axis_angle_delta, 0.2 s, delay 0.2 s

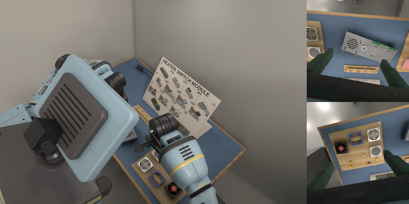R 407 -145 238, 0 0 -100, 0 100 0, 110. L 413 144 198, 0 0 -100, 17 99 0, 106. Base. Camera 146 -379 973, 44 48 -76, 77 -64 4

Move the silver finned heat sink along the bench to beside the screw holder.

right position: 0.0 0.0 0.0
left position: 1.4 1.7 -2.7; rotation: 0.00 0.00 -1.00 30.8
base: 0.0 0.0 0.0
